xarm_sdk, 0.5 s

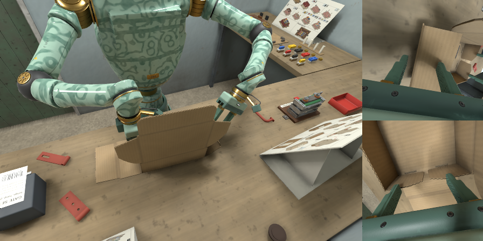R 476 -171 84, -2 0 -100, 99 -11 -2, 88. L 522 138 91, 15 -58 -80, -8 -82 57, 56. Base. Camera 880 -206 624, -59 31 -74, 40 91 6
right.set_servo_cartesian([476.4, -171.4, 83.7, -179.1, 0.0, 83.8])
right.set_gripper_position(679)
left.set_servo_cartesian([521.8, 138.5, 91.0, 144.5, -10.0, 1.2])
left.set_gripper_position(433)
base.move(0.0, 0.0, 0.0)

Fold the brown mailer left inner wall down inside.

right.set_servo_cartesian([477.6, -172.8, 75.2, -178.6, 0.2, 83.7])
right.set_gripper_position(684)
left.set_servo_cartesian([523.0, 66.4, 87.2, 138.9, -17.3, 8.7])
left.set_gripper_position(410)
